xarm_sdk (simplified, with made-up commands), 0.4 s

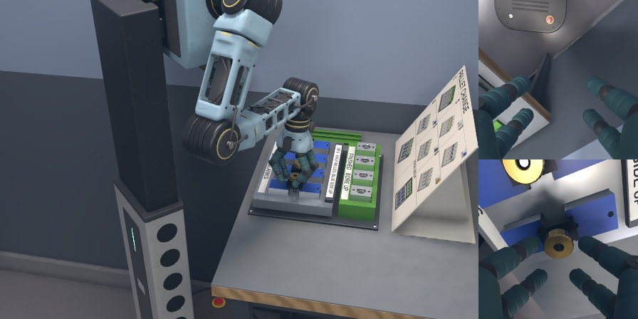R 190 -219 53, -14 -8 -99, 44 -90 1, 35, tips 18 -25 131, 19 27 131, -19 19 130, -19 -19 129. L 241 182 104, 0 0 -100, -7 100 0, 52, tips 19 34 131, 19 -34 131, -19 -34 131, -19 34 131. Base. Camera -548 -1219 922, 42 72 -55, 85 -52 -3
right.set_servo_cartesian([189.6, -218.8, 53.1, 179.5, 9.0, 26.0])
right.set_gripper_position(269)
right.move_thumb(18.3, -25.0, 131.1)
right.move_index(18.6, 26.6, 130.6)
right.move_middle(-18.6, 19.3, 129.5)
right.move_ring(-18.6, -19.2, 129.5)
left.set_servo_cartesian([241.3, 181.9, 104.2, 180.0, 0.0, -175.7])
left.set_gripper_position(393)
left.move_thumb(18.7, 33.9, 131.4)
left.move_index(18.6, -34.0, 131.0)
left.move_middle(-18.6, -33.8, 131.1)
left.move_ring(-18.6, 33.7, 131.0)
base.move(0.0, 0.0, 0.0)

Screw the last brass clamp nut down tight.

right.set_servo_cartesian([204.2, -229.3, 52.9, 180.1, 8.8, 87.2])
right.set_gripper_position(259)
right.move_thumb(18.3, -25.6, 131.1)
right.move_index(18.6, 25.2, 130.6)
right.move_middle(-18.6, 24.1, 130.5)
right.move_ring(-18.6, -24.3, 130.6)
left.set_servo_cartesian([241.6, 181.8, 104.2, 180.0, -0.1, -175.7])
left.set_gripper_position(392)
left.move_index(18.6, -33.8, 131.0)
left.move_middle(-18.6, -34.1, 131.2)
left.move_ring(-18.6, 34.0, 131.0)
base.move(0.0, 0.1, 0.0)
